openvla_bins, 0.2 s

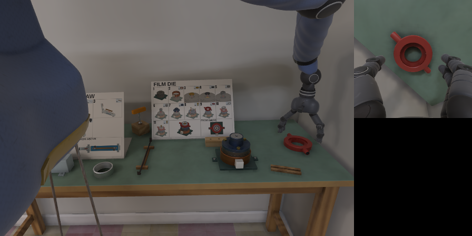R 561 68 1088, 4 91 40, -73 -25 64, 139, tips 0 -82 176, 15 80 178, -15 80 178. Base. Camera 1410, -4 -91 -41

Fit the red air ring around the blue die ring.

128 139 132 128 128 128 234 128 128 128 128 128 128 128 128 128 128 128 128
